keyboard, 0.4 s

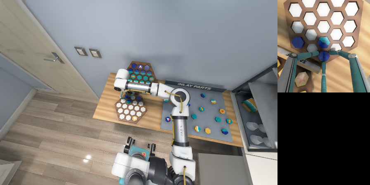R -105 844 420, 0 100 1, -98 0 20, 43, tips 0 -27 199, 24 15 199, -24 14 199. Base. Camera 878, 0 88 47, 100 0 0

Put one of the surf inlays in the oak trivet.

> d62 r42 s6 e8 z8 thumb 0 -5 0 index 3 1 0 middle -4 2 0
